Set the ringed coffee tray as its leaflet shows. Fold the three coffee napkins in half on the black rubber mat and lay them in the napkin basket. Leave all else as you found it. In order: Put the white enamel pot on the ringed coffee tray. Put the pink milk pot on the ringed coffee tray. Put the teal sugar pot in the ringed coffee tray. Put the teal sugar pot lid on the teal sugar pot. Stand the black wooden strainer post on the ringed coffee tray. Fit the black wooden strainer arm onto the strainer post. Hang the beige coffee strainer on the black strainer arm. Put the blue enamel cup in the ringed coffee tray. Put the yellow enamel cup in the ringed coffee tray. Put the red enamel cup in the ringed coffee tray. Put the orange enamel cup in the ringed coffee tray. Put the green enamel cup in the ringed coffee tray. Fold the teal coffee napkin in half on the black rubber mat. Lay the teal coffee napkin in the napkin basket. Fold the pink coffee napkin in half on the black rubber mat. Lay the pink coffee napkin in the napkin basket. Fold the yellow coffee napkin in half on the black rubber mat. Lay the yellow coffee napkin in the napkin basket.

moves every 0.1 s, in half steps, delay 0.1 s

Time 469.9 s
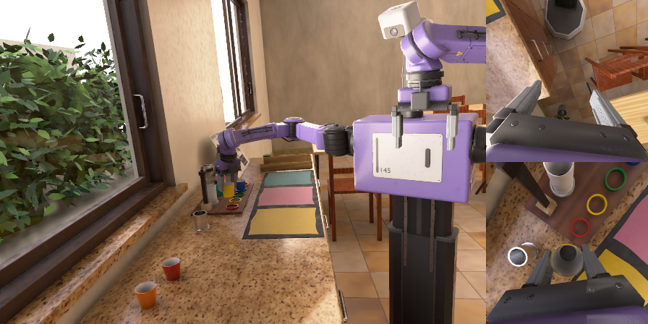C514 R472609589486597521584500554053e552557619 L593549430500600500577500436094e675511423

R519508613500542500500
R520508612501540498500
R518512608501538498500
R516520598503534500500
R510534572502526501500
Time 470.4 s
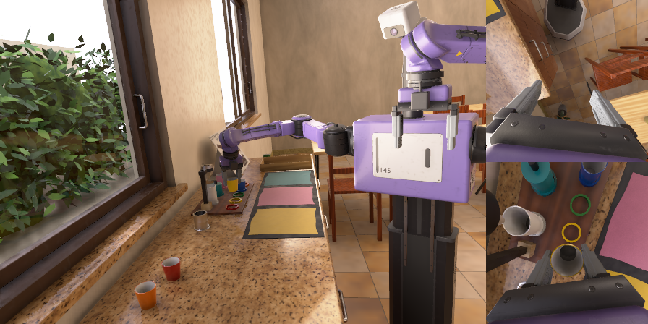C514 R475612612493597524596500528053e559556621 L593549430500600500577500436094e675511423

R504548545502516501500
R500550521500508500500
R498546509
R497532500
R498522499
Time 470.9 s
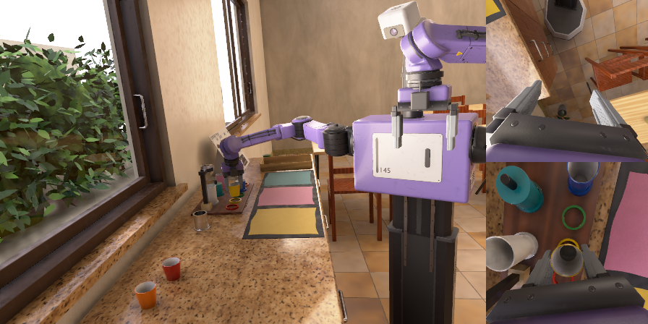C514 R476622620496597525598500518053e560559622 L593549430500600500577500436094e675511423

hold
hold
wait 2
R500502500
R500506500
R502508501
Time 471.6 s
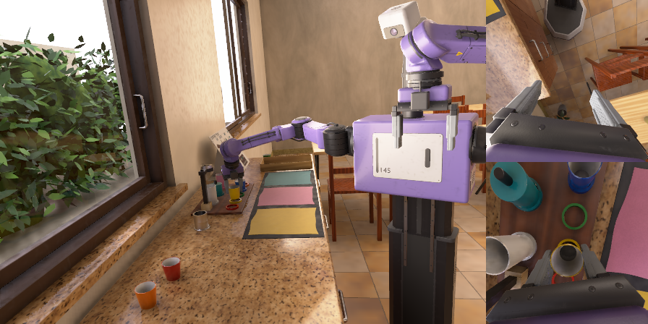C514 R476624620496597525598500518053e560559622 L593549430500600500577500436094e675511423

R502508501
R502508501
R500508500
R500508500
R500508500
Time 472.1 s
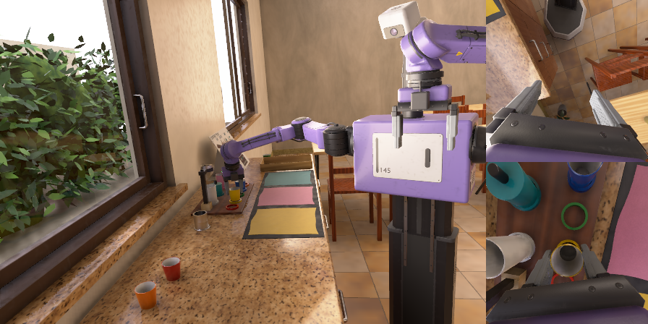C514 R476626621496597525598500518053e560560622 L593549430500600500577500436094e675511423

R500508500
R500508500
R501510498
R501510498
R500510500
